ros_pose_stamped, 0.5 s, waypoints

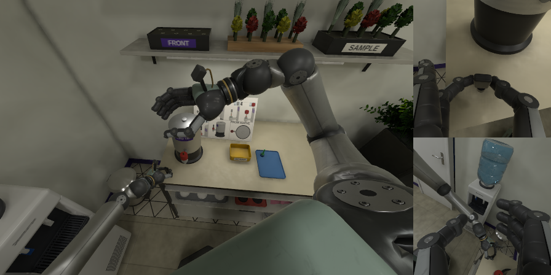R 414 -59 550, 14 93 -35, 95 -3 30, 46, tips 0 -33 145, 23 31 146, 0 31 146, -23 31 146. L 618 -7 44, 57 -55 -61, -69 -73 1, 19, tips 0 19 144, 23 -84 143, 0 -18 145, -23 -84 143. Base. Head -25 47. Camera 127 -34 784, 62 -28 -73, -42 -91 0
right_pose: {position: {x: 0.4144, y: -0.0586, z: 0.5497}, orientation: {x: -0.529, y: -0.629, z: -0.486, w: 0.298}}
right_gripper: {position: 0.0461}
right_thumb: {thumb_x: 0.0000, thumb_y: -0.0327, thumb_z: 0.1448}
right_index: {index_x: 0.0230, index_y: 0.0311, index_z: 0.1463}
right_middle: {middle_x: 0.0000, middle_y: 0.0311, middle_z: 0.1463}
right_ring: {ring_x: -0.0230, ring_y: 0.0311, ring_z: 0.1463}
left_pose: {position: {x: 0.6175, y: -0.0065, z: 0.0444}, orientation: {x: 0.835, y: -0.330, z: 0.409, w: 0.166}}
left_gripper: {position: 0.0191}
left_thumb: {thumb_x: 0.0000, thumb_y: 0.0192, thumb_z: 0.1436}
left_index: {index_x: 0.0230, index_y: -0.0840, index_z: 0.1431}
left_middle: {middle_x: 0.0000, middle_y: -0.0176, middle_z: 0.1455}
left_ring: {ring_x: -0.0230, ring_y: -0.0840, ring_z: 0.1431}
base: {forward: 0.0000, left: 0.0000, turn_left: 0.000}
head: {pan: -0.429, tilt: 0.817}

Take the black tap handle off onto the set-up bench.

right_pose: {position: {x: 0.4141, y: -0.0583, z: 0.5498}, orientation: {x: -0.528, y: -0.629, z: -0.486, w: 0.297}}
right_gripper: {position: 0.0465}
right_thumb: {thumb_x: 0.0000, thumb_y: -0.0329, thumb_z: 0.1449}
right_index: {index_x: 0.0230, index_y: 0.0308, index_z: 0.1466}
right_middle: {middle_x: 0.0000, middle_y: 0.0308, middle_z: 0.1466}
right_ring: {ring_x: -0.0230, ring_y: 0.0308, ring_z: 0.1466}
left_pose: {position: {x: 0.6173, y: -0.0071, z: 0.0422}, orientation: {x: 0.835, y: -0.327, z: 0.411, w: 0.164}}
left_gripper: {position: 0.0042}
left_thumb: {thumb_x: 0.0000, thumb_y: -0.0070, thumb_z: 0.1310}
left_index: {index_x: 0.0230, index_y: -0.0889, index_z: 0.1394}
left_middle: {middle_x: 0.0000, middle_y: 0.0214, middle_z: 0.1225}
left_ring: {ring_x: -0.0230, ring_y: -0.0889, ring_z: 0.1394}
base: {forward: 0.0001, left: -0.0002, turn_left: 0.000}
